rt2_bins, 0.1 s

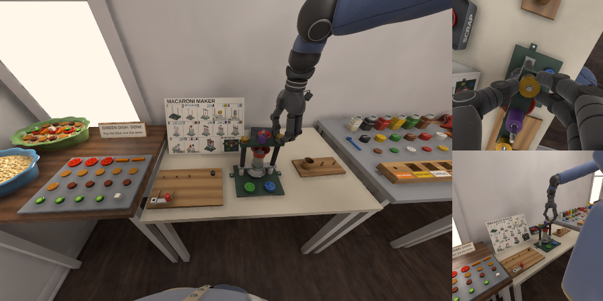R 641 -136 239, 1 0 -100, -89 -46 -1, 21, tips 0 -23 176, 15 21 177, -15 21 178. Head 8 42. Camera 138 7 588, 74 11 -67, 14 -99 0

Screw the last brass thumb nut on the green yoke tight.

0 128 127 128 127 128 90 244 128 128 128 128 128 128 128 128 128 128 128
